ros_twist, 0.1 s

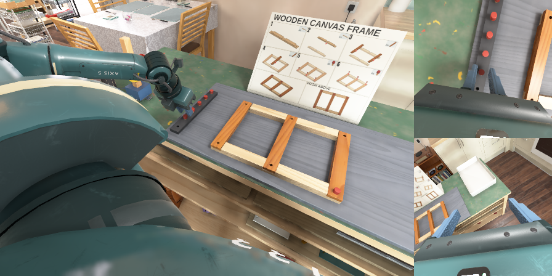R 376 -346 1287, 76 3 -65, -1 -100 -6, 110. L 364 521 919, 41 14 -90, 35 -94 1, 26. Base. Head 51 46. Camera 81 62 1336, 44 54 -72, 77 -64 0

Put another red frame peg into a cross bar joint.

right_twist: {linear: {x: 0.000, y: 0.000, z: 0.000}, angular: {x: 0.00, y: 0.00, z: 0.00}}
right_gripper: {position: 0.110}
left_twist: {linear: {x: -0.004, y: -0.002, z: -0.055}, angular: {x: 0.00, y: 0.00, z: 0.00}}
left_gripper: {position: 0.026}
cmd_vel: {linear: {x: 0.000, y: 0.000}, angular: {z: 0.00}}
head: {pan: 0.00, tilt: 0.00}
